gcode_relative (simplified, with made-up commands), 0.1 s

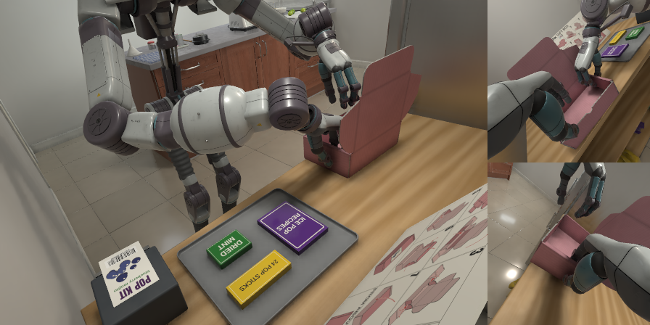R 731 7 918, 10 12 -99, 7 99 13, 4, tips 22 48 151, 30 72 154, 6 74 154. L 640 168 1010, 20 0 -98, -89 42 -19, 56, tips 22 -20 153, 30 -96 155, 6 -97 155. Base. Camera 1120 -558 1363, -68 49 -54, 65 75 -14

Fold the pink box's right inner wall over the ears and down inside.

T1 G91 G1 X4.0 Y-6.9 Z0.0 A0.0 B0.0 C0.6 S0.3
T1 M100 (thumb) 0.0 3.1 -0.9
T1 M100 (index) 0.1 -1.9 -1.0
T1 M100 (middle) 0.0 -1.0 0.1
T2 G91 G1 X1.3 Y-8.8 Z3.6 A0.5 B-1.4 C-3.1 S56.3
